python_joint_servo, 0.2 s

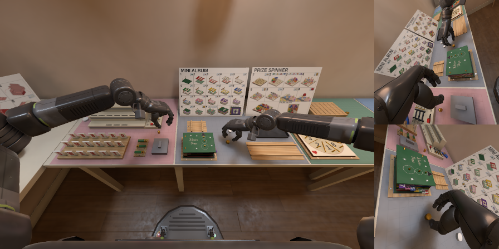R joints 93 57 -119 100 95 -26 -14, 477 -228 52, 0 0 -100, 64 77 0, 30, tips 15 24 124, 24 69 125, 6 69 125, -10 40 66, -22 39 60. L joints 86 48 -87 107 88 -54 -2, 465 107 172, -1 0 -100, -50 87 1, 27, tips 15 -25 125, 24 -68 125, 6 -68 126, -10 -40 66, -21 -39 59. Torso joints 311. Base. Head 0 47. Camera 86 -1 599, 66 0 -75, 0 -100 0
right.servo_j([1.628, 0.996, -2.071, 1.743, 1.662, -0.462, -0.244])
right.gripper.move(0.030)
right.move_thumb(0.015, 0.024, 0.124)
right.move_index(0.024, 0.069, 0.125)
right.move_middle(0.006, 0.069, 0.125)
right.move_ring(-0.010, 0.040, 0.066)
right.move_little(-0.022, 0.039, 0.060)
left.servo_j([1.499, 0.837, -1.511, 1.861, 1.531, -0.934, -0.034])
left.gripper.move(0.027)
left.move_thumb(0.015, -0.025, 0.125)
left.move_index(0.024, -0.068, 0.125)
left.move_middle(0.006, -0.068, 0.126)
left.move_ring(-0.010, -0.040, 0.066)
left.move_little(-0.021, -0.039, 0.059)
torso.move(0.311)
base.move(0.000, 0.000, 0.000)
head.move(0.002, 0.820)

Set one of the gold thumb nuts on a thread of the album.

right.servo_j([1.616, 0.994, -2.073, 1.741, 1.647, -0.447, -0.238])
right.move_index(0.024, 0.069, 0.126)
right.move_little(-0.021, 0.039, 0.060)
left.servo_j([1.499, 0.839, -1.511, 1.864, 1.530, -0.934, -0.033])
left.gripper.move(0.028)
left.move_ring(-0.010, -0.041, 0.066)
